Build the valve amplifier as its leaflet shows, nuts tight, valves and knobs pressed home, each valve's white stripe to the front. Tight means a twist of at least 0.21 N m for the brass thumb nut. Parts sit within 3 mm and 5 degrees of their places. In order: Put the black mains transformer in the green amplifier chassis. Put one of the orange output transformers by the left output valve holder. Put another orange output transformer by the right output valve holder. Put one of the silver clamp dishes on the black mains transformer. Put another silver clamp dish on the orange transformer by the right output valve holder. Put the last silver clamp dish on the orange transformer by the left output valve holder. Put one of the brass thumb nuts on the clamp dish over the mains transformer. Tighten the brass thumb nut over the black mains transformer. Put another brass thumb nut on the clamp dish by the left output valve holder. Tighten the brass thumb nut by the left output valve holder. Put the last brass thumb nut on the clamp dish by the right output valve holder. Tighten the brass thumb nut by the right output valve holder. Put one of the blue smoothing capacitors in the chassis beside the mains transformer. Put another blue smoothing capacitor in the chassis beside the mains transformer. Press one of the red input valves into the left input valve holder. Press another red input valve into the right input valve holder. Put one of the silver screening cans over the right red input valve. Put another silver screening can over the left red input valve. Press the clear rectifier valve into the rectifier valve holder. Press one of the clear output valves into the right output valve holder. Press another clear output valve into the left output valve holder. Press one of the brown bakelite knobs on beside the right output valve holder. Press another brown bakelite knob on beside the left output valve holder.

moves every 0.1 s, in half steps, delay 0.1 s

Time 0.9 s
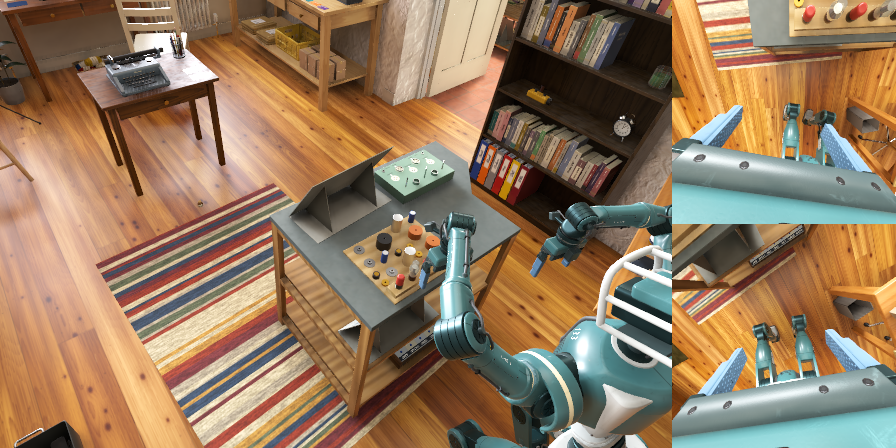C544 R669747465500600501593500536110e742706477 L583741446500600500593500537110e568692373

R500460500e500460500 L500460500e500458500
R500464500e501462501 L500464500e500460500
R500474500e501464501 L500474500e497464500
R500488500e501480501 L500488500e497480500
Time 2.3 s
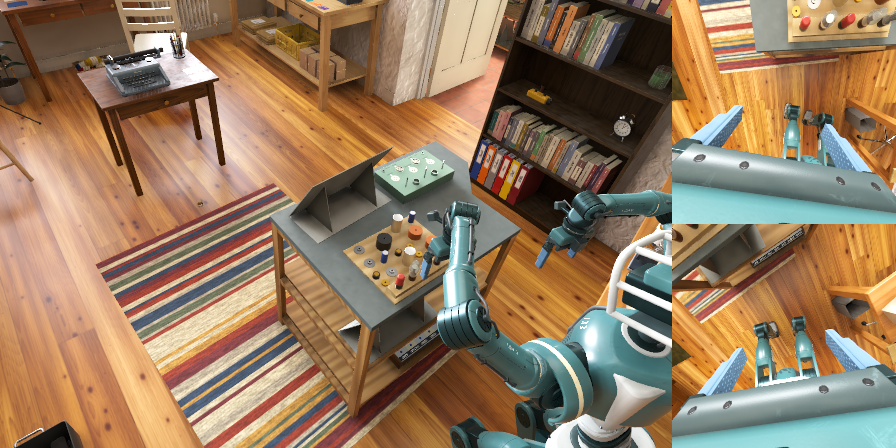C544 R669738465500600501593500536110e743695477 L582732447499600502593500536110e567681372

L475510518517510508500e495506482
L470510521522512509500e492510479
L466512523523514510500e489514474
L463510526526516513500e487516472
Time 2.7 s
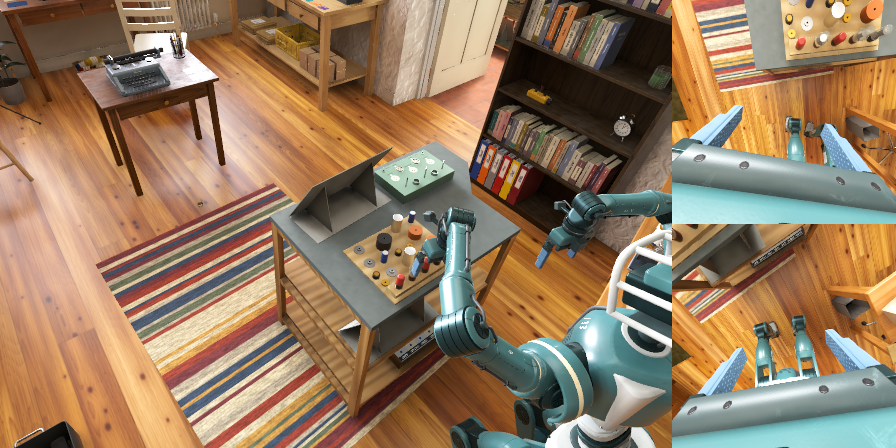C544 R669738465500600501593500536110e743695477 L577735451495599515596500529110e566683368

L463510529529520516500e487520469
L463508532532524518500e486524468
L468504533534528520500e484528467
L472502534537532522500e484530464
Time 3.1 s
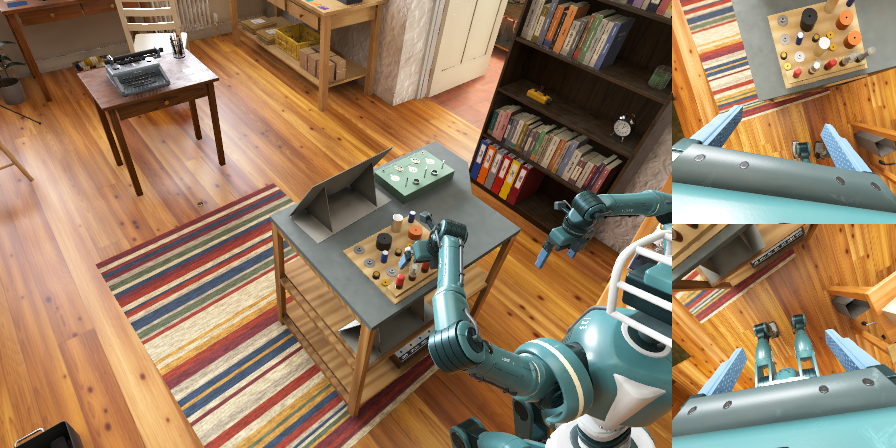C544 R669738465500600501593500536110e743695477 L569737457489592537599505515110e563687362

L478498537539534525500e484534464
L486492536541538529500e484538464
L498484536543542533500e484542464
L511476532546546536500e486546465
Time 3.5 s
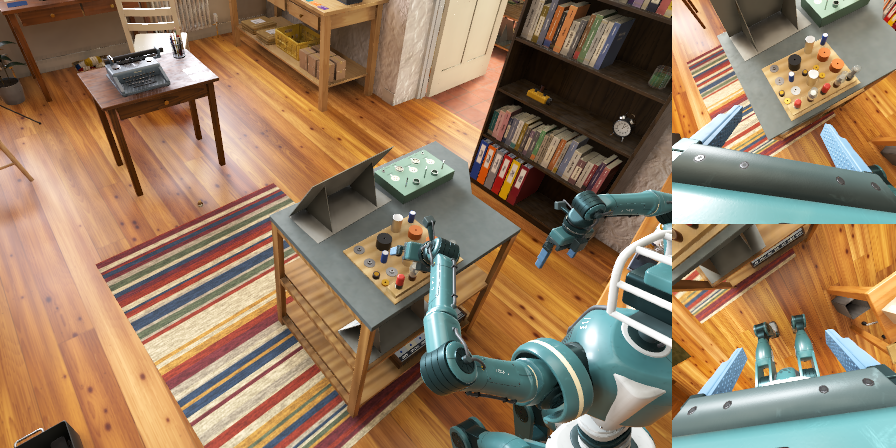C544 R669738466500600501593500536110e743695477 L564736466488571569596525490110e558697353

L523468529550548540500e487550464
L534458522553550546500e487554467
L545446513556550554500e487558467
L552438502560550562500e490558469
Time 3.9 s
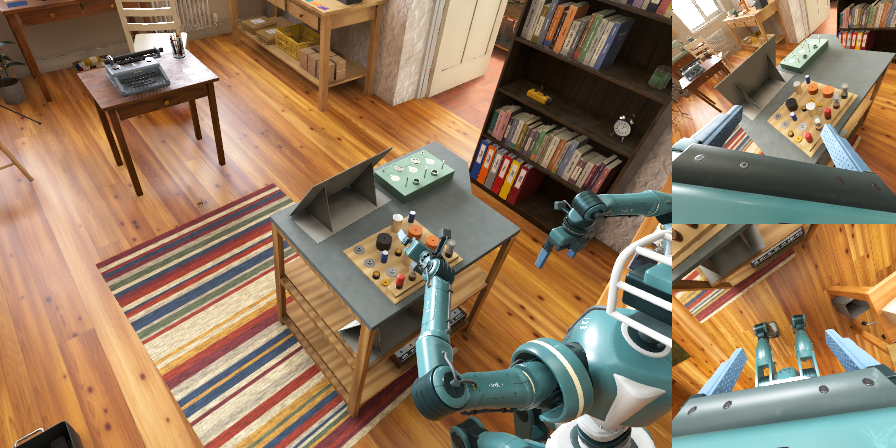C544 R669738465500600500593500536110e743695477 L570728472501537593575561474110e555708346

L555434490562546572500e492560476
L553436483563540576500
L550444478559534578500
L550456472556528578500
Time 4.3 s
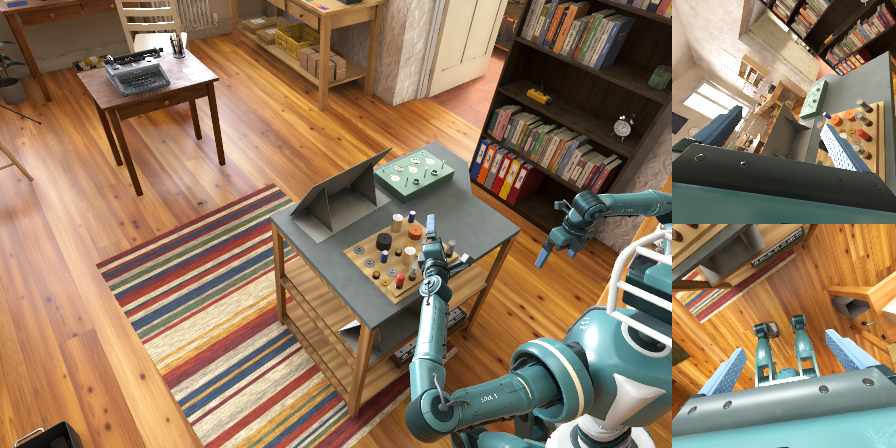C544 R669738465500600501593500536110e743695477 L582714469525497597525597496110e554720342

L555468469555526579500
L564482469556526581500e490544508
L571500467555528579500e488544513
L578514465554530581500e491538519
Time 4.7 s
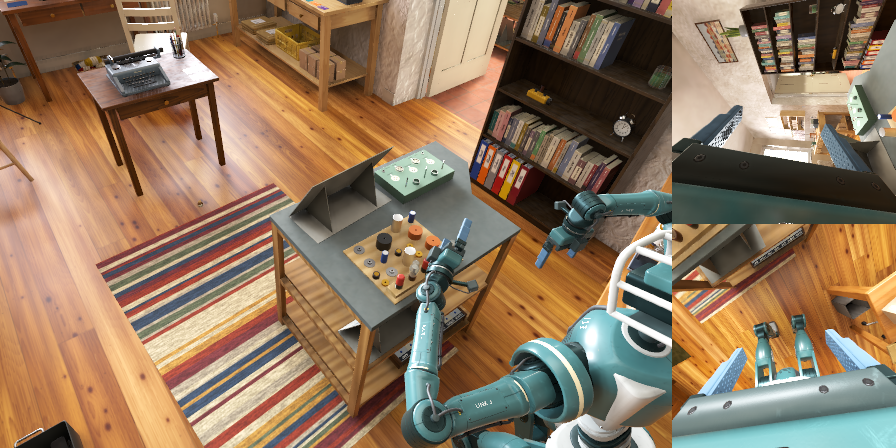C544 R669738465500600501593500536110e743695477 L592708463547480586477591534110e553727342

L580530462554530581500e490534523
Re500502500 L579544461552534580500e491528527
L574558460551536578500e490520532
L577574457557542586500e488516537
